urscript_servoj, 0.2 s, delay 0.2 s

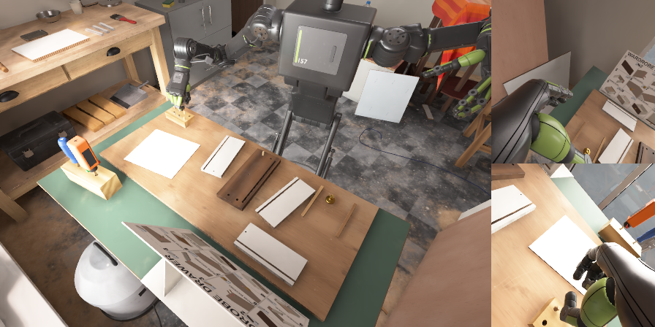R joints -23 42 45 126 64 -85 -8, 320 -436 944, 1 1 -100, 99 14 1, 9, tips 17 30 107, 18 65 108, 7 44 74, -10 40 66, -22 39 59. L joints 58 114 -23 126 111 -64 86, 351 339 1258, 35 -65 -68, -77 -61 19, 96, tips 15 12 123, 21 -106 124, 4 -106 125, -13 -107 122, -28 -104 102. Torso joints 447. Base. Camera 1025 149 1594, -61 -27 -74, -42 91 1
servoj([-0.4040, 0.7335, 0.7842, 2.2044, 1.1113, -1.4842, -0.1452]) # right
rq_move(230) # right
set_thumb([0.017, 0.030, 0.107]) # right
set_index([0.018, 0.065, 0.108]) # right
set_middle([0.007, 0.044, 0.074]) # right
set_ring([-0.010, 0.040, 0.066]) # right
set_little([-0.022, 0.039, 0.059]) # right
servoj([1.0199, 1.9844, -0.4005, 2.2032, 1.9450, -1.1093, 1.4964]) # left
rq_move(0) # left
set_thumb([0.015, 0.012, 0.123]) # left
set_index([0.021, -0.106, 0.124]) # left
set_middle([0.004, -0.106, 0.125]) # left
set_ring([-0.013, -0.107, 0.122]) # left
set_little([-0.028, -0.104, 0.102]) # left
set_torso([0.447])
set_base([0.000, 0.000, 0.0000])

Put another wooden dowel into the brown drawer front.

servoj([-0.4550, 0.6505, 0.7723, 2.1070, 1.0463, -1.3807, -0.2683]) # right
set_index([0.018, 0.064, 0.108]) # right
set_little([-0.021, 0.039, 0.059]) # right
set_base([0.000, 0.000, 0.0001])
